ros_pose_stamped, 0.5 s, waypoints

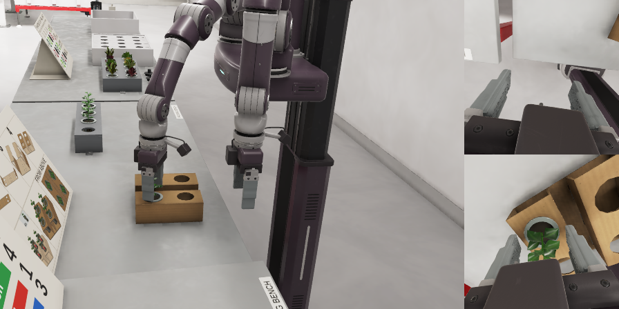R 348 234 84, 0 -1 -100, -34 -94 1, 68. L 151 428 169, 0 -1 -100, 0 -100 1, 87. Base. Camera 405 1424 704, -20 -90 -39, -98 19 7
right_pose: {position: {x: 0.3477, y: 0.2339, z: 0.0840}, orientation: {x: 0.985, y: -0.172, z: -0.001, w: 0.003}}
right_gripper: {position: 0.0679}
left_pose: {position: {x: 0.1509, y: 0.4277, z: 0.1689}, orientation: {x: 1.000, y: 0.000, z: 0.001, w: 0.004}}
left_gripper: {position: 0.0867}
base: {forward: 0.0000, left: 0.0000, turn_left: 0.000}

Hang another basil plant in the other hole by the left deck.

right_pose: {position: {x: 0.3599, y: 0.1909, z: 0.1540}, orientation: {x: 0.984, y: -0.176, z: 0.000, w: 0.002}}
left_pose: {position: {x: 0.1508, y: 0.4274, z: 0.1692}, orientation: {x: 1.000, y: 0.000, z: 0.001, w: 0.004}}
base: {forward: 0.0002, left: -0.0003, turn_left: 0.000}
